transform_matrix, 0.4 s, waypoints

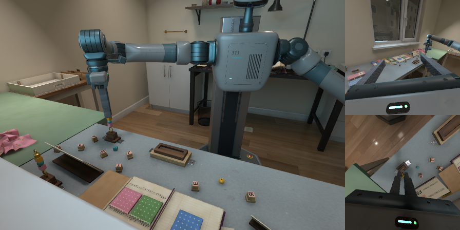R 491 -598 901, 0 0 -100, 94 34 0, 13. L 541 299 1092, 42 -91 -7, -88 -42 22, 128. Base. Camera 1091 -286 1192, -89 -9 -44, -9 100 -3
right matrix: -0.336 0.942 -0.001 0.491 0.942 0.336 0.003 -0.598 0.003 0.000 -1.000 0.901; gripper: 0.013
left matrix: 0.234 -0.879 0.416 0.541 0.031 -0.421 -0.906 0.299 0.972 0.225 -0.071 1.092; gripper: 0.128
base: 0.000 0.000 0.000

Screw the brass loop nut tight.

right matrix: 0.593 0.805 0.001 0.490 0.805 -0.593 0.003 -0.597 0.003 -0.001 -1.000 0.901; gripper: 0.008
left matrix: 0.233 -0.879 0.416 0.542 0.032 -0.421 -0.906 0.299 0.972 0.224 -0.070 1.092
